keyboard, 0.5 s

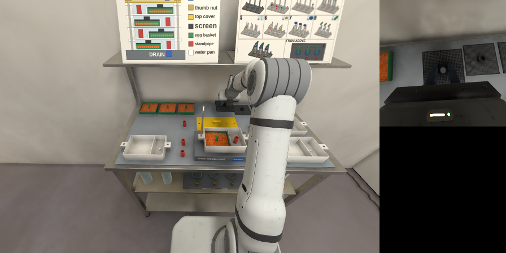R 217 488 730, 0 84 54, 100 1 -1, 25. Base. Head 1 43. Camera 572, 0 68 73, 100 0 0

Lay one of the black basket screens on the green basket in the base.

> a16 r23 s52 x25
